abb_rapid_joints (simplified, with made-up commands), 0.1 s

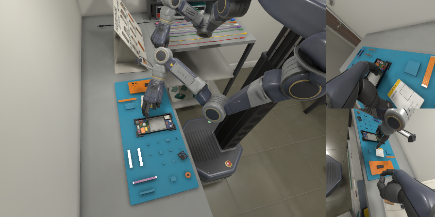R joints 90 43 -69 120 68 -104 -31, 334 -301 930, -14 -13 -98, 69 70 -19, 0, tips 33 78 94, 28 109 121, 5 40 64, -10 37 59, -22 38 55. L joints -39 38 -13 71 -31 -115 93, 462 -23 850, 0 0 -100, -54 -84 0, 80, tips 15 1 125, 23 -94 126, 6 -95 125, -10 -41 65, -22 -39 59. Torso joints 576. Base. Camera 553 447 1518, -18 -55 -82, -97 24 5
T_ROB_R: MoveAbsJ [90.4,43.3,-69.0,120.0,67.7,-103.6,-30.7], v10, fine, tool0;
T_ROB_R: g_MoveTo 0.0;
T_ROB_R: Set_thumb [32.9,77.7,94.4];
T_ROB_R: Set_index [28.4,109.5,121.1];
T_ROB_R: Set_middle [5.3,40.4,63.9];
T_ROB_R: Set_ring [-9.6,37.4,58.8];
T_ROB_R: Set_little [-21.9,37.6,54.6];
T_ROB_L: MoveAbsJ [-38.6,37.5,-12.6,71.3,-31.3,-115.3,93.4], v10, fine, tool0;
T_ROB_L: g_MoveTo 80.2;
T_ROB_L: Set_thumb [15.1,0.7,124.5];
T_ROB_L: Set_index [23.5,-94.3,125.6];
T_ROB_L: Set_middle [6.1,-94.8,125.1];
T_ROB_L: Set_ring [-9.7,-40.6,65.4];
T_ROB_L: Set_little [-21.6,-39.4,59.3];
Set_torso [575.7];
Set_base [0.0,0.0,0.0];

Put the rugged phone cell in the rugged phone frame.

T_ROB_R: MoveAbsJ [90.5,43.2,-69.2,120.0,67.6,-103.6,-30.8], v10, fine, tool0;
T_ROB_R: Set_thumb [33.0,77.7,94.8];
T_ROB_R: Set_middle [5.0,39.5,63.8];
T_ROB_R: Set_ring [-9.6,37.5,58.7];
T_ROB_R: Set_little [-22.2,37.4,55.3];
T_ROB_L: MoveAbsJ [-48.9,43.1,1.7,61.0,-39.0,-115.2,100.7], v600, fine, tool0;
T_ROB_L: g_MoveTo 80.3;
T_ROB_L: Set_thumb [15.1,0.3,124.6];
T_ROB_L: Set_index [23.5,-94.6,125.7];
T_ROB_L: Set_ring [-9.8,-40.7,65.5];
T_ROB_L: Set_little [-21.4,-39.4,59.3];
